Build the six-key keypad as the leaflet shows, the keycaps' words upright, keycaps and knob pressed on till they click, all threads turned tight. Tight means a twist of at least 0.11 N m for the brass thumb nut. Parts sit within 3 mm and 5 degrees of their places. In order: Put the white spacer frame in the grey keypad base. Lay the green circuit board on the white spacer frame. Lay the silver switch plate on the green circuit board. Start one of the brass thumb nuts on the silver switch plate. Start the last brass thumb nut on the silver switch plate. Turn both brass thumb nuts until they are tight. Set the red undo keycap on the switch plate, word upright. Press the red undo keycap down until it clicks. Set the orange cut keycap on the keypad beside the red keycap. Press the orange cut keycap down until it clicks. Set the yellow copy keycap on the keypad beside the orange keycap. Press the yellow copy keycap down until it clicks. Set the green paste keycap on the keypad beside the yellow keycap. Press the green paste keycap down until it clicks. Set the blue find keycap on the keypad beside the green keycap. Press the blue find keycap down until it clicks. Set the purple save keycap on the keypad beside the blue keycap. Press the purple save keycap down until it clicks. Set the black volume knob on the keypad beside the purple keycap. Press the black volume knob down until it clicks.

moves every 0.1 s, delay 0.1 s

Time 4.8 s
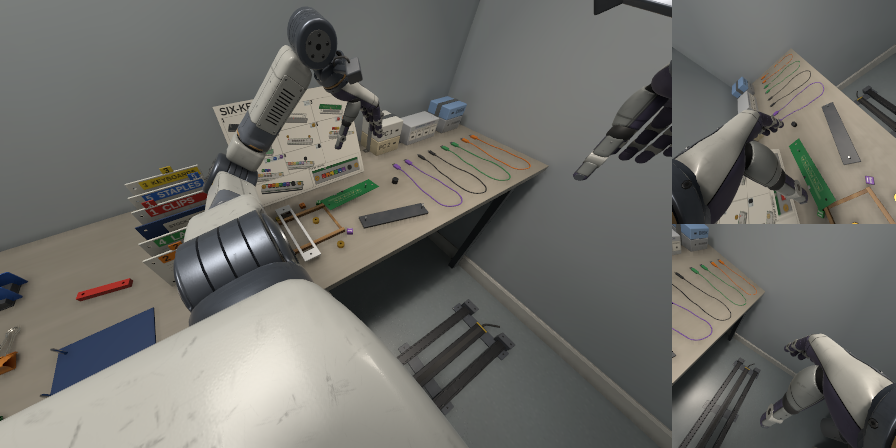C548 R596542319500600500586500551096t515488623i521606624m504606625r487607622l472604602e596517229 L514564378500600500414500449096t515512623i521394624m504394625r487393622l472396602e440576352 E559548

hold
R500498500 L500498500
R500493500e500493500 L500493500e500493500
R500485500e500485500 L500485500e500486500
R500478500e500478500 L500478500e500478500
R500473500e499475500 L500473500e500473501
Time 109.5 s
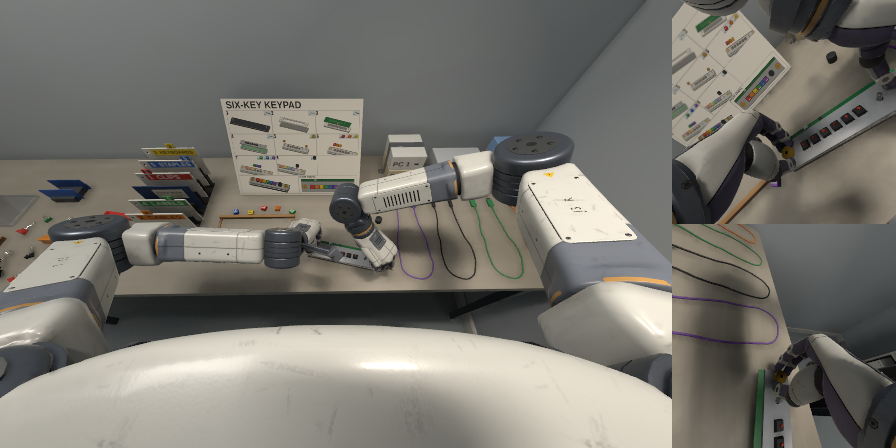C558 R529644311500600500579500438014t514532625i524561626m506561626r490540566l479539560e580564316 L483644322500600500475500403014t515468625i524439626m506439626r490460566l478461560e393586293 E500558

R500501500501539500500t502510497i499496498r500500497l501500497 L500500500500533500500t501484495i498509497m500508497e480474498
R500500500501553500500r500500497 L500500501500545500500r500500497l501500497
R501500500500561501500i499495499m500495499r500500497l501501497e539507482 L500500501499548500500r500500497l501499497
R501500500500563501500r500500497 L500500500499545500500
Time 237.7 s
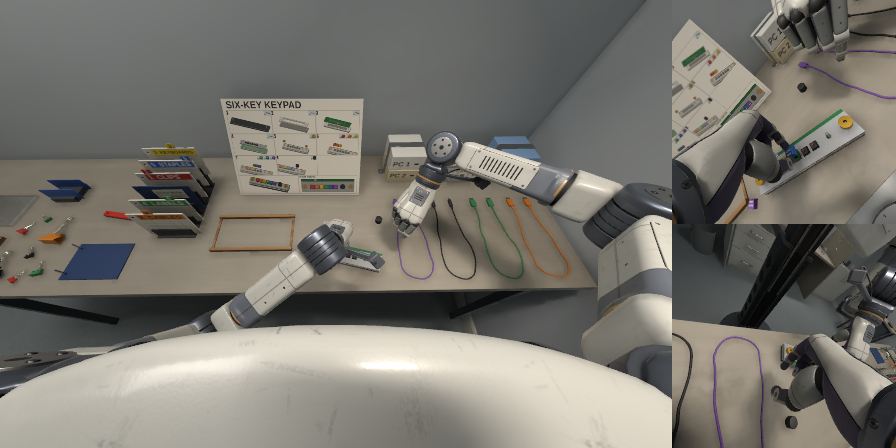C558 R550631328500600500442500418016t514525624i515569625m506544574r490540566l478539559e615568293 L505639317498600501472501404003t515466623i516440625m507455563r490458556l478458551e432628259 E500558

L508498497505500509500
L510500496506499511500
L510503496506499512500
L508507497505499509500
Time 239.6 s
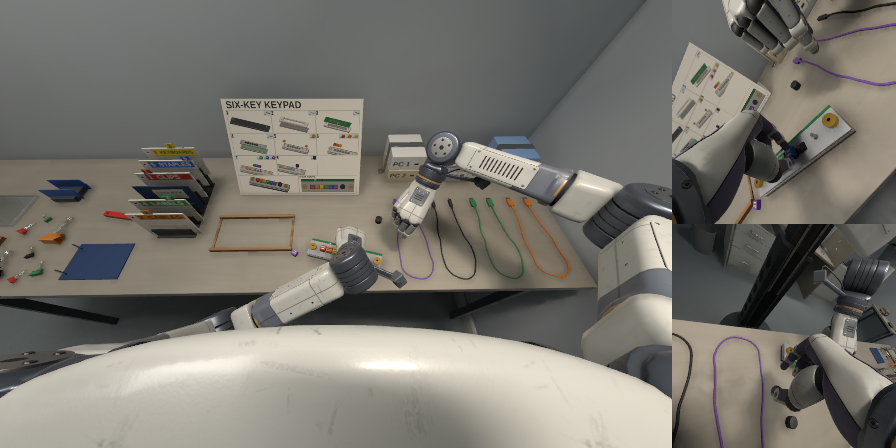C558 R550631328500600500442500418016t514525624i515569625m506544574r490540566l478539559e615568293 L509643316479597512472506404004t514466624i516440625m507455563r490457556l478458551e439628261 E500558

hold
hold
hold
Lt502492498i502509497
Lt500498499i500503499
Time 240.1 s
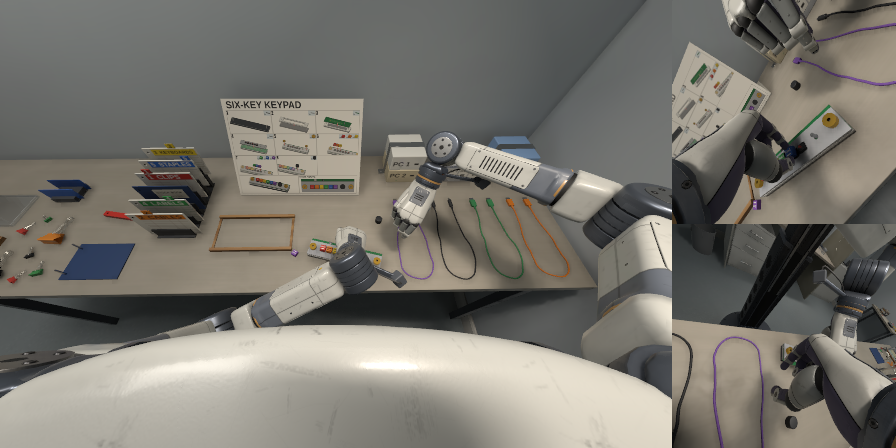C558 R550631328500600500442500418016t514525624i515569625m506544574r490540566l478539559e615568293 L509643316479597512472506404004t515466624i516440625m507455563r490457556l478458551e439628261 E500558

Lt500501500i500499500
Lt500503500i500497500
Lt500505500i500495500
Lt500507500i499493500m500499503r500500503l500501501
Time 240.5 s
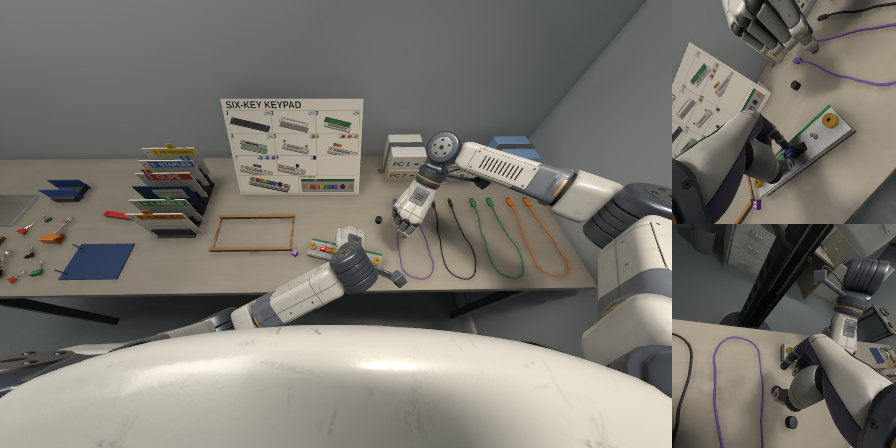C558 R550631328500600500442500418016t514525624i515569625m506544574r490540566l478539559e615568293 L509643316479597512472506404007t514469624i516438625m507455563r490457556l478458551e439628261 E500558

Li499495500m500501506r500502506l501502505
Lm499500506r500504505l500502504
Lm499502507r500502505l501501506
L500499500t501500501m500501505r500501504
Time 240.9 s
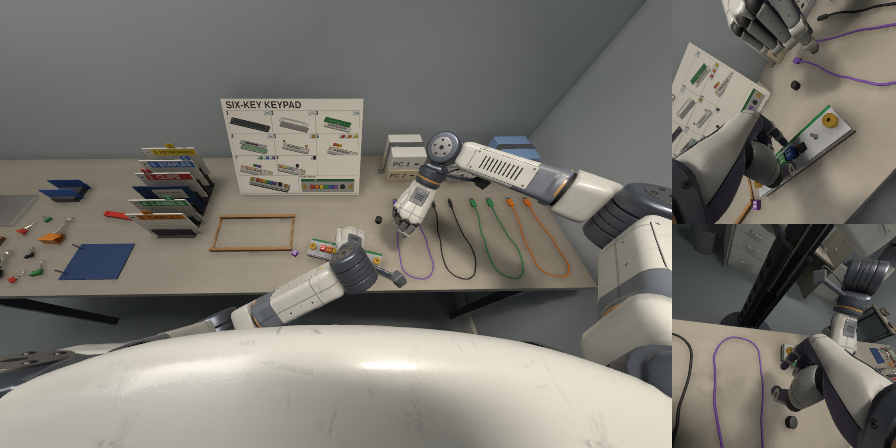C558 R550631328500600500442500418016t514525624i515569625m506544574r490540566l478539559e615568293 L509643316479597512472506404016t514475624i515432625m506455569r490460562l478460555e439628261 E500558

L499497499m500501504r500499503l501500504
L498492498498500498500r500500502l500500502
L497490496497500494500
L495492492494500489500
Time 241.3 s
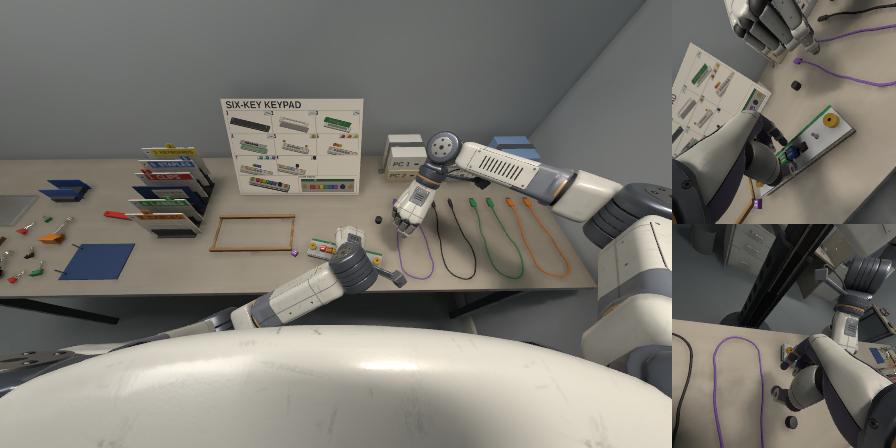C558 R550631328500600500442500418016t514525624i515569625m506544574r490540566l478539559e615568293 L508641315481598510472505404016t515475625i515431625m506457573r490460566l479461559e438628261 E500558

L493496489492500486500
L494498490493500487500
L496500493495500491500
L498501497497500495500
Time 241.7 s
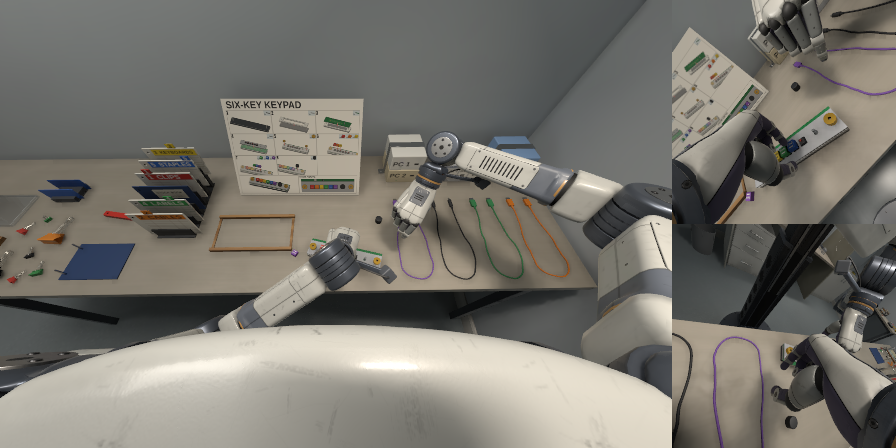C558 R550631328500600500442500418016t514525624i515569625m506544574r490540566l478539559e615568293 L507639311498600501472501404016t515474625i515431625m506457573r490460566l478461559e434629255 E500558

L500500499
hold
hold
hold
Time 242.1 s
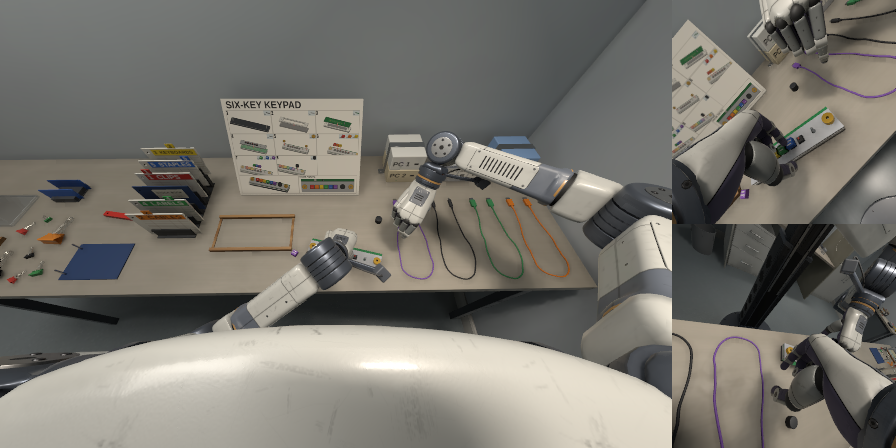C558 R550631328500600500442500418016t514525624i515569625m506544574r490540566l478539559e615568293 L507639311501600500472500404016t515474625i515431625m506457573r490460566l478461559e433629254 E500558

L501502500501499501500
L502504500
L502506500
L501506500
L500508499i500500501
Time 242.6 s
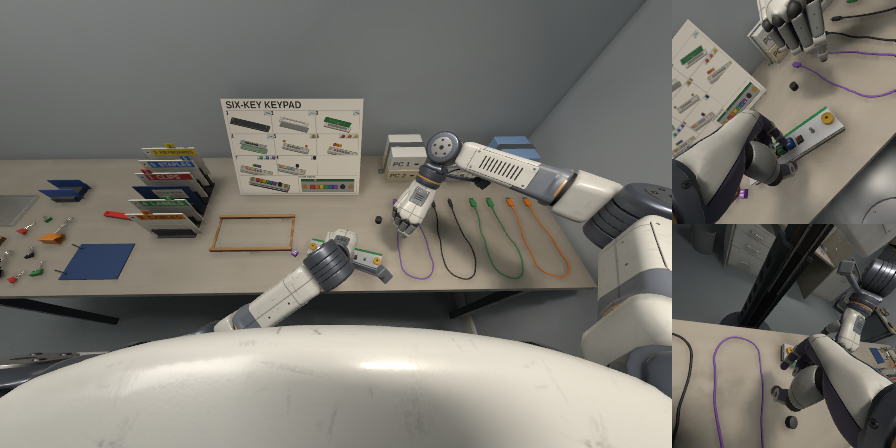C558 R550631328500600500442500418016t514525624i515569625m506544574r490540566l478539559e615568293 L507640311500600501473501404015t515474625i515432625m506457573r490460566l478461559e433629254 E500558

L500510499
L499513499
L499515499
L499515498i500498501
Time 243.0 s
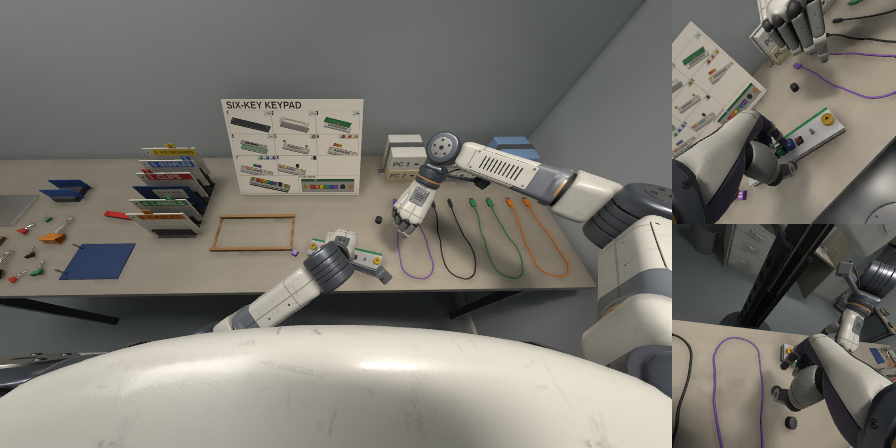C558 R550631328500600500442500418016t514525624i515569625m506544574r490540566l478539559e615568294 L507641312501600503473503404014t515475625i515434625m506457573r490460566l478461559e433629254 E500558

L499516498i500497502
Li500496502
hold
Li500495502
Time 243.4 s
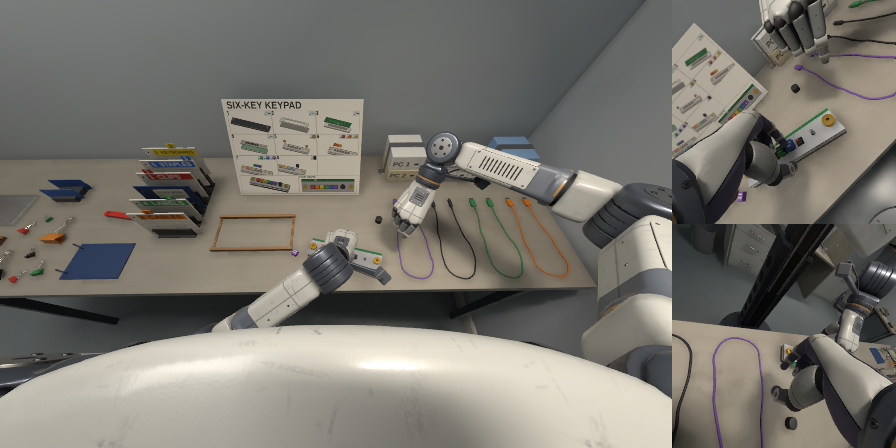C558 R550631328500600500442500418016t514525624i515569625m506544574r490540566l478539559e615568294 L508641312502600504474504404014t515475625i515434625m506457573r490460566l478461559e433629254 E500558

Li500494502
hold
L499513498i501493502
L499507498i501492502
L500501498
L500496499i500493501
L501493500
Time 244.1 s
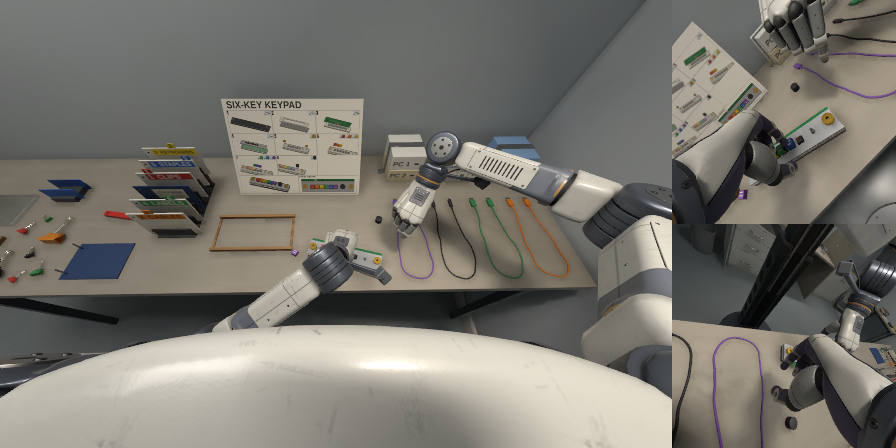C558 R550631328500600500442500418016t514525624i515569625m506544574r490540566l478539559e615568293 L507640311500600502473502404016t515475625i516430626m506457574r490460566l478461559e434629254 E500558

L500494500i499500500
Li499504499
Li500505499
Li500504499
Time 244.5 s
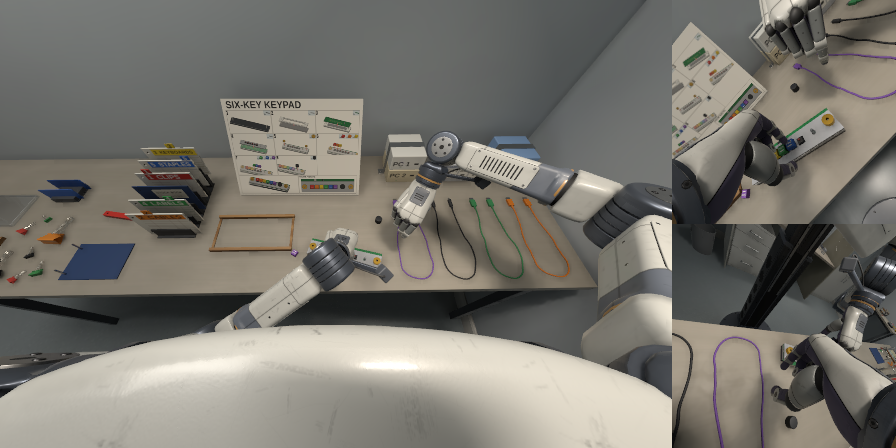C558 R550631328500600500442500418016t514525624i515569625m506544574r490540566l478539559e615568293 L507639311500600501473500404017t515475625i515429626m506457574r490460566l478461559e434629254 E500558

Le496498506
L501500500e488494519
Le481489532
Le477484538
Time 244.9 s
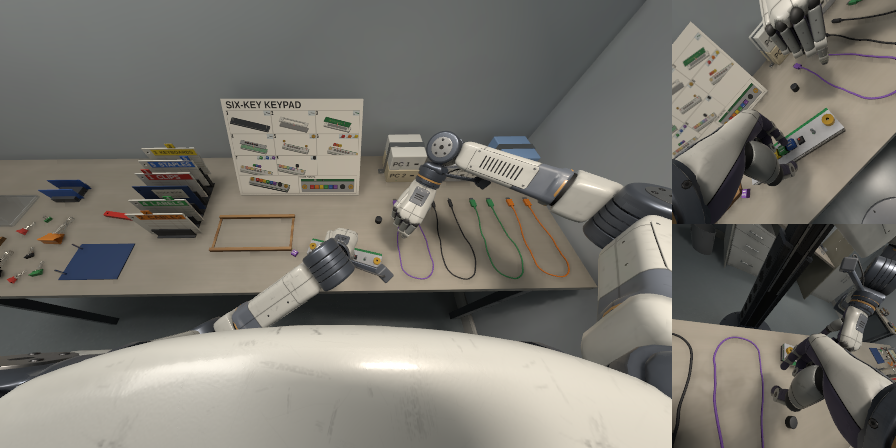C558 R550631328500600500442500418016t514525624i515569625m506544574r490540566l478539559e615568293 L507639311500600501473501404016t515475625i515431626m506457574r490460566l478461559e430627261 E500558

Le478481540
Le480479539
Le483477539
Le485475538
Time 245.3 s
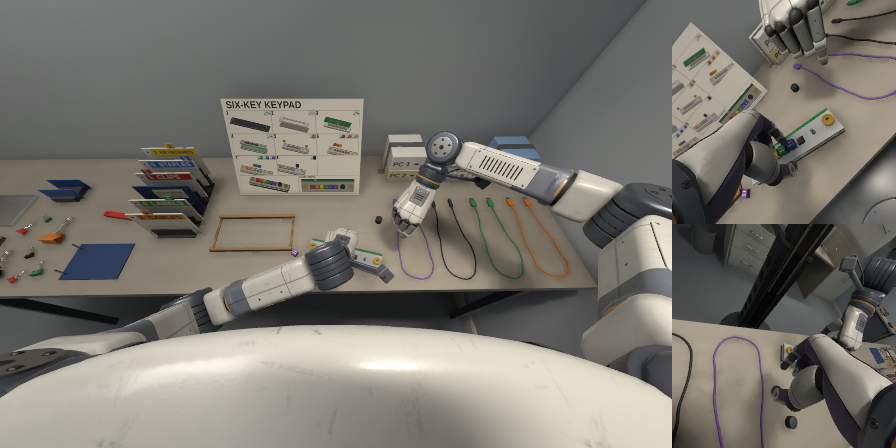C558 R550631328500600500442500418016t514525624i515569625m506544574r490540566l478539559e615568293 L507639311500600501473501404016t515475625i515431626m506457574r490460566l478461559e423619276 E500558

Le487473537
Le491477529
hold
hold
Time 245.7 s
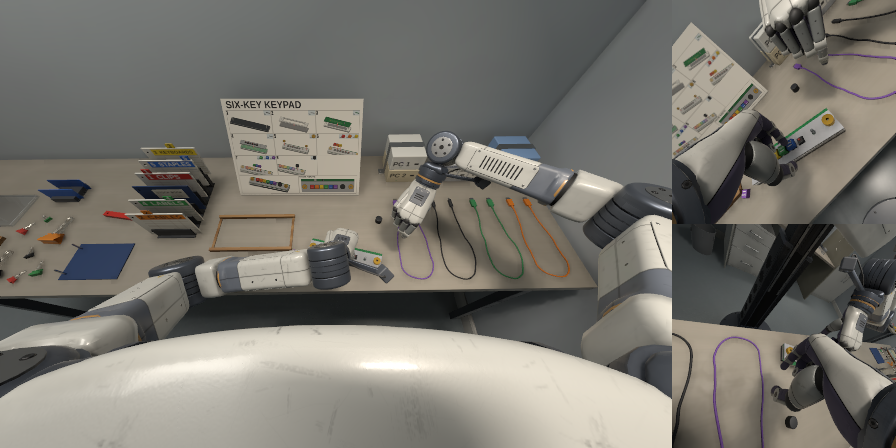C558 R550631328500600500442500418016t514525624i515569625m506544574r490540566l478539559e615568293 L507639311500600501473501404016t515475625i515431626m506457574r490460566l478461559e419611286 E500558

L500500500
hold
hold
R504500500500505500500 L495498502500501500500
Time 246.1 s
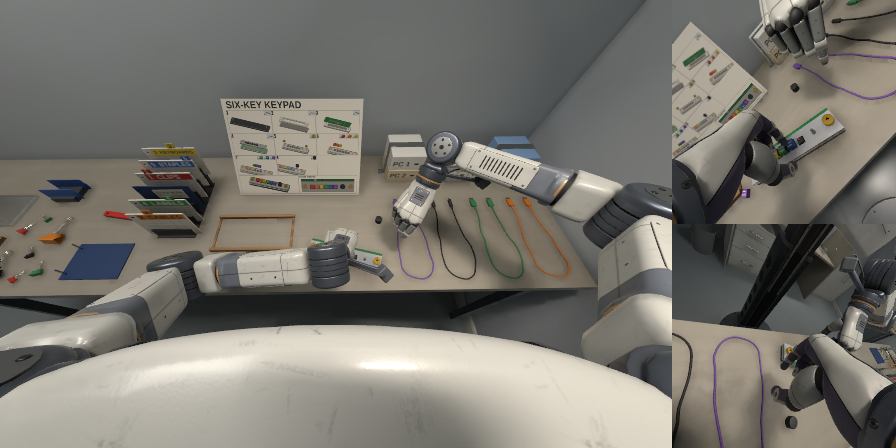C558 R550631328500600500442500418016t514525624i515569625m506544574r490540566l478539559e615568293 L507639311500600500473500404016t515475625i515431626m506457574r490460566l478461559e419611287 E500558

R510500500500511500500 L489495503500503500500
R519500500500522500500 L477491506500505500500
R527500500500531500500 L466490509500507500500
R532500500500537500500 L456493512500508500500e446473492
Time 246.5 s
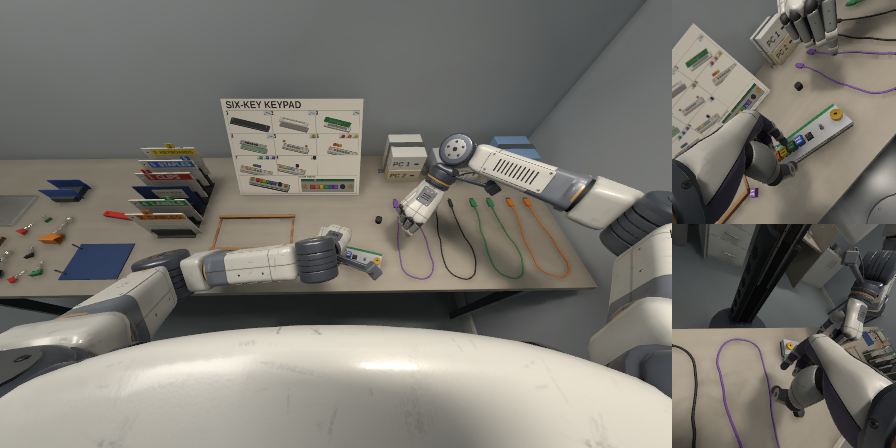C558 R556631328500600500423500436016t514525624i515569625m506544574r490540566l478539559e622567285 L499636313500600500467500405016t515475625i515431626m506457574r490460566l478461559e409607286 E500558

R532500500500537500500 L449497514500509500500
R524500500500529500500 L447501515500510500500
R515500500500518500500 L447506514499511500500
R507500500500509500500 L452512513499510500500
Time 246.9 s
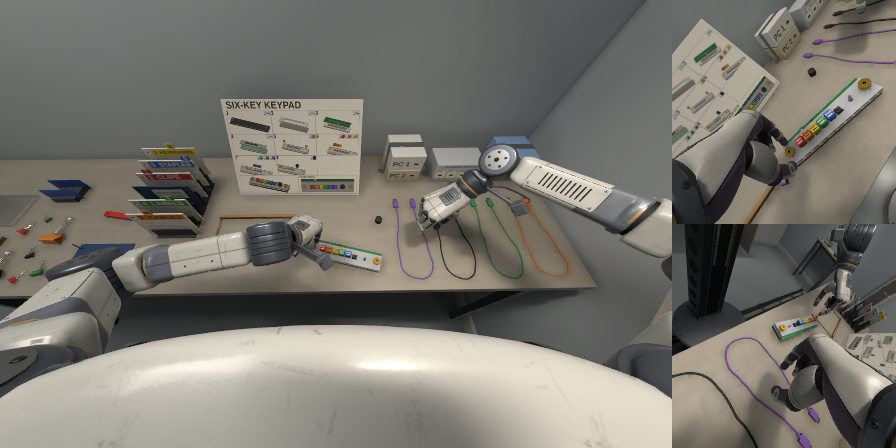C558 R566631328500600500404500472016t514525624i515569625m506544574r490540566l478539559e631564273 L479636319499600500455500411016t515475625i515431626m506457574r490460566l478461559e386593279 E500558

L457517512500508500500
L470516508500506499500
L480512505
L491506503500502500500
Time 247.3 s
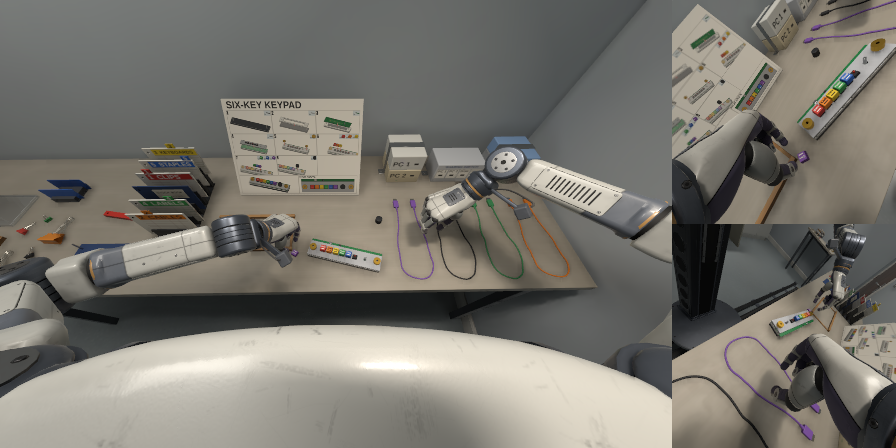C558 R567631328500600500403500475016t514525624i515569625m506544574r490540566l478539559e632564272 L466642322500600500447500415016t515475625i515431626m506457574r490460566l478461559e376585271 E500558

hold
hold
hold
hold
L502502499
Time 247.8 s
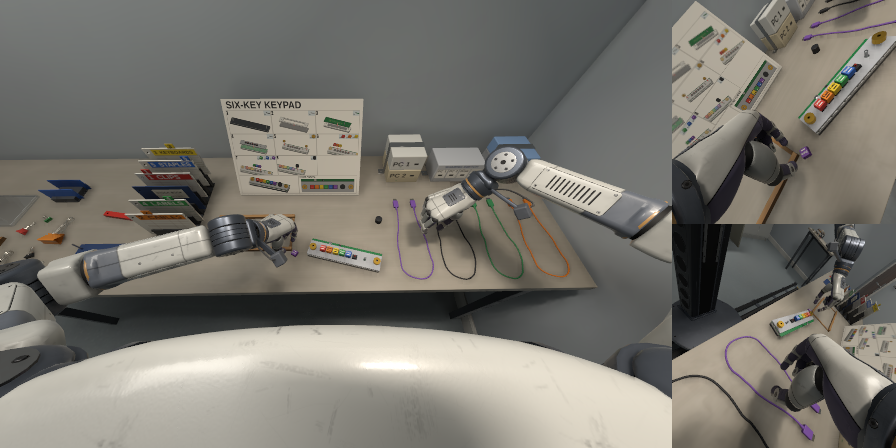C558 R567631328500600500403500475016t514525624i515569625m506544574r490540566l478539559e631564272 L465642322500600500447500415016t515475625i515431626m506457574r490460566l478461559e375585270 E500558

L505504497
L507509495
L509513495
L507516496
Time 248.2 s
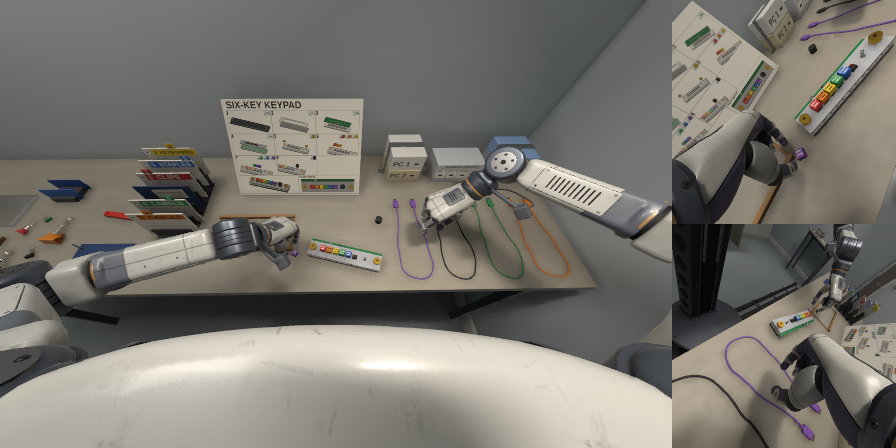C558 R567631328500600500403500475016t514525624i515569625m506544574r490540566l478539559e631564272 L467645321500600500447500415016t515475625i515431626m506457574r490460566l478461559e377588271 E500558

L504515498e504506500
L501512499e502503500
L500508499e501502500
Le500501499
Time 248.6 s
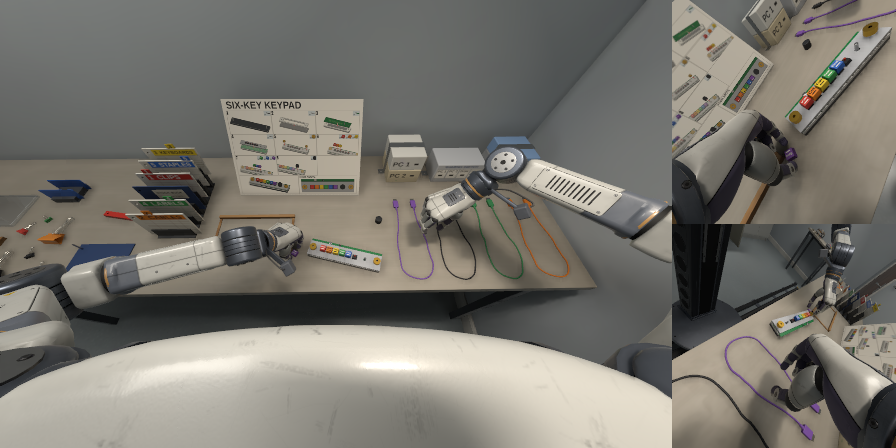C558 R567631328500600500403500475016t514525624i515569625m506544574r490540566l478539559e631564272 L468650320500600500447500415016t515475625i515431626m506457574r490460566l478461559e378589270 E500558

R500500500 L500501500
hold
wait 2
Lt500489500i501511500
Lt500494499i500506499
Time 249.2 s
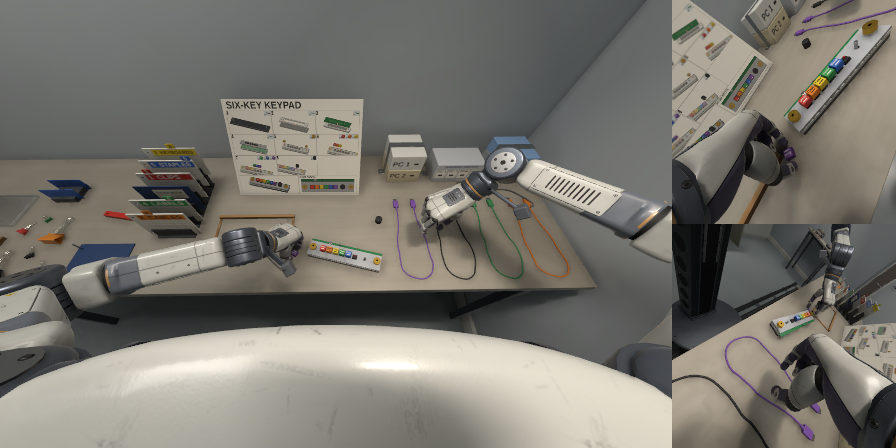C558 R567631328500600500403500475016t514525624i515569625m506544574r490540566l478539559e631564272 L469650320500600500447500415015t515474625i515432626m506457574r490460566l478461559e378590270 E500558

Lt500488497i501512497m500500497r500500497l501500498
Lt501484495i502515495
Li502513496m500500497r500500497l501500497
Lm500500497r500500497
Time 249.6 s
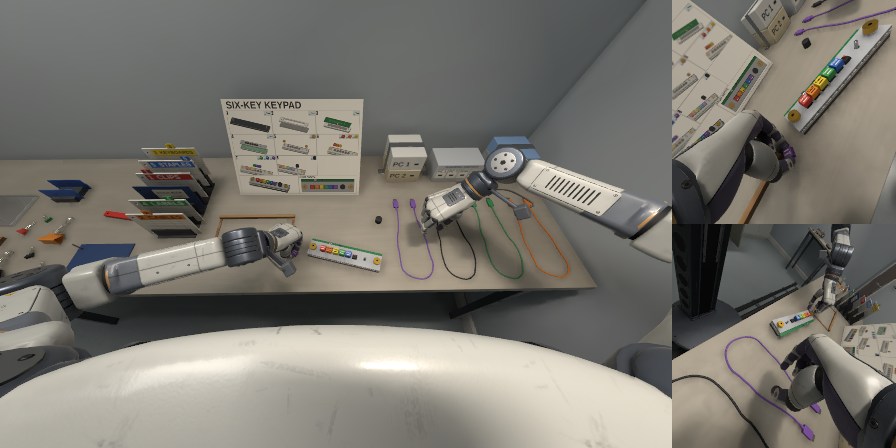C558 R567631328500600500403500475016t514525624i515569625m506544574r490540566l478539559e631564272 L468651320500600500447500415003t515466624i516440625m506457571r490460563l479461557e378590270 E500558

L500499500m500500497l501500498
L500496500i502513496m500500497r500500497l500500498
L502490500500503500500m500500497l500500498
L506483499500509500500t502487496m500500497r500499497l500500498
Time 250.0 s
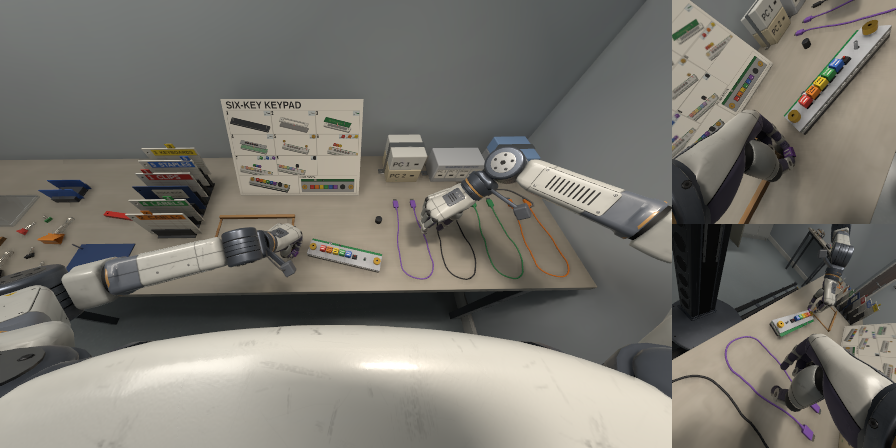C558 R567631328500600500403500475016t514525624i515569625m506544574r490540566l478539559e631564272 L469650320500600500446500416003t515466624i516440625m506456568r490460560l479461555e378589271 E500558

L512478499500520500500
L520476498500533500500m500500497r500499498l500499498
L526478497500543500500
L530483496500550499500
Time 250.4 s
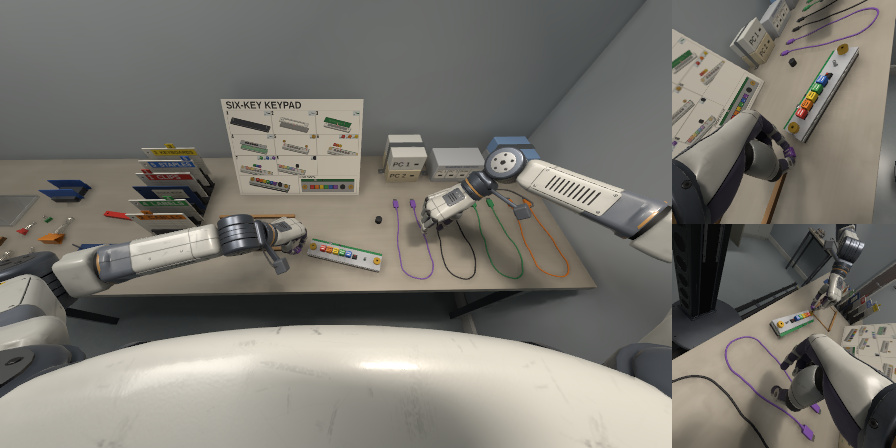C558 R567631328500600500403500475016t514525624i515569625m506544574r490540566l478539559e631564272 L474641320499600500422500437003t515466624i516440625m506456564r490459558l479460552e378582279 E500558

L532489496500553499500m500499499r500499499l500499499
L533494497499555499500
L534498497499555500500
L534499496500556500500r499499499
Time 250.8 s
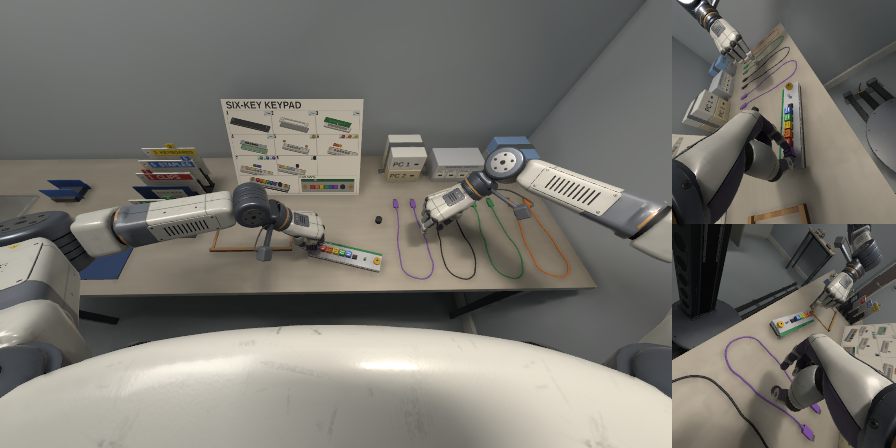C558 R567631328500600500403500475016t514525624i515569625m506544574r490540566l478539559e631564272 L486637318499600500400499503003t515466624i516440625m507455563r490458557l478459551e389577295 E500558

L535500495500558499500
L534499495500558499500
L535500495500558500500
L534500496500557500500e578496531
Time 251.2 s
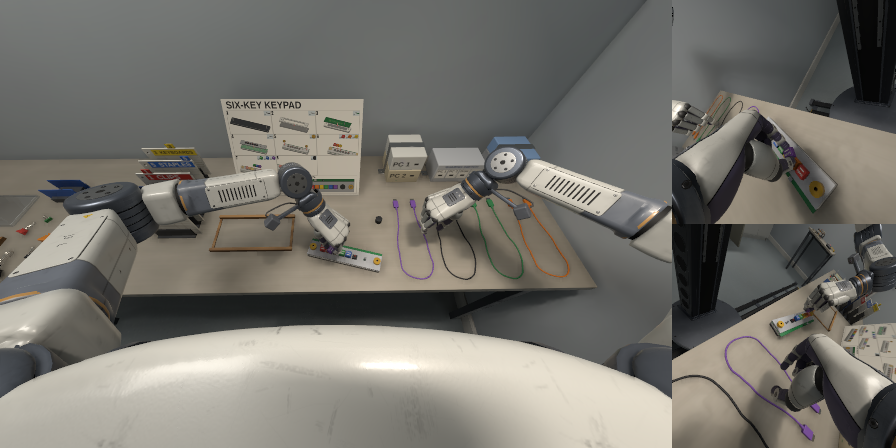C558 R567631328500600500403500475016t514525624i515569625m506544574r490540566l478539559e631564272 L500637316500600500431500572003t515466624i516440625m507455563r490458556l478459551e414579310 E500558

L534500496500556500500e579493524
L531499496500553500500e575491516
L527500495500546500500e566492508
L520502497500535500500
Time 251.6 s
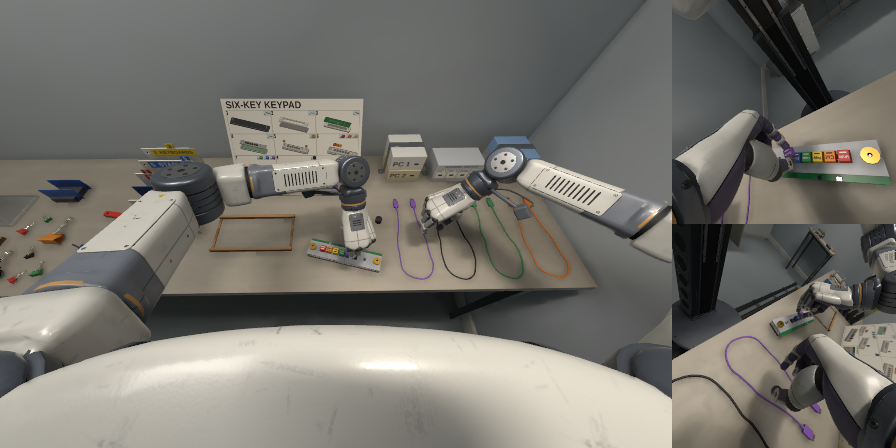C558 R567631328500600500403500475016t514525624i515569625m506544574r490540566l478539559e631564272 L512637315500600500498500600003t515466624i516440625m507455563r490458556l478459551e443576317 E500558

L513503498500522500500
L506504500501511500500
hold
L500502500
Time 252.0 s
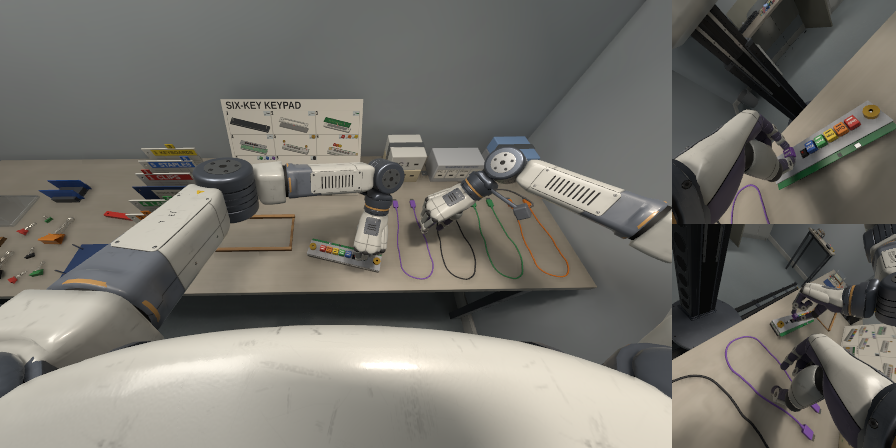C558 R567631328500600500403500475016t514525624i515569625m506544574r490540566l478539559e631564272 L517639314500600500526500597003t515466624i516440625m507455563r490458556l478459551e451576316 E500558

hold
hold
hold
hold
hold
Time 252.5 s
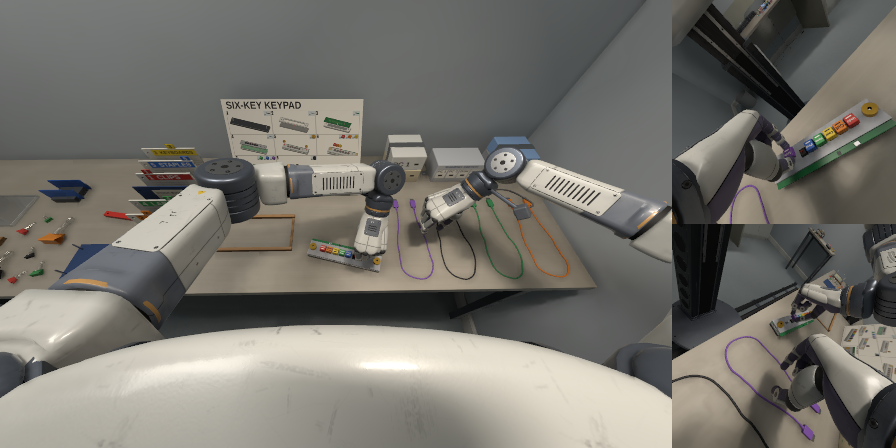C558 R567631328500600500403500475016t514525624i515569625m506544574r490540566l478539559e631564272 L517639314500600500525500597003t515466624i516440625m507455563r490458556l478459551e452576316 E500558

hold
L499499500
L497499501
L495498501500499500500
L494498502500498500500
L494500502499498500500
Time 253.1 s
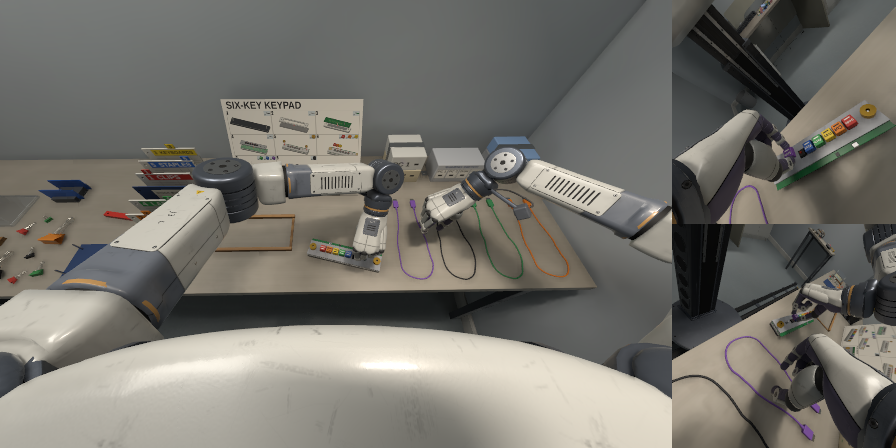C558 R567631328500600500403500475016t514525624i515569625m506544574r490540566l478539559e631564272 L516638314500600500525499597003t515466624i516440625m507455563r490458556l478459551e450576317 E500558

L493503502499498500500
L495507501
L497509500
L499511500
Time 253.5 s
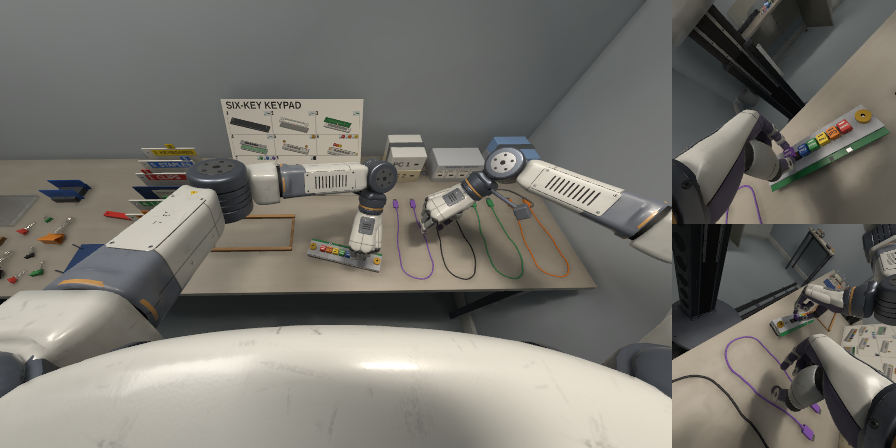C558 R567631328500600500403500475016t514525624i515569625m506544574r490540566l478539559e631564272 L514640315500600500522500597003t515466624i516440625m507455563r490458556l478459551e448577316 E500558

L499510500
L500507500
L500504500
L500502500
